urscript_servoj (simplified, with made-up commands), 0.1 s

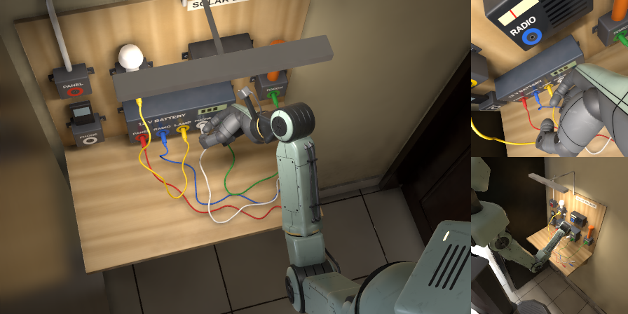R joints 28 18 112 30 -101 67, 632 -110 1136, 35 78 -53, 50 -63 -59, 14, tips 22 33 129, 23 80 130, 8 53 90, -13 49 79. Torso joints 789. Base. Camera 134 317 2405, 29 -32 -90, -64 -76 7
servoj([0.4918, 0.3127, 1.9533, 0.5192, -1.7642, 1.1742])
rq_move(224)
set_thumb([0.022, 0.033, 0.129])
set_index([0.023, 0.080, 0.130])
set_middle([0.008, 0.053, 0.090])
set_ring([-0.013, 0.049, 0.079])
set_torso([0.789])
set_base([0.000, 0.000, 0.0000])

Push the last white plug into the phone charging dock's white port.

servoj([0.5161, 0.2766, 1.9780, 0.4925, -1.7222, 0.9206])
set_middle([0.008, 0.053, 0.089])
set_base([0.000, 0.000, -0.0002])
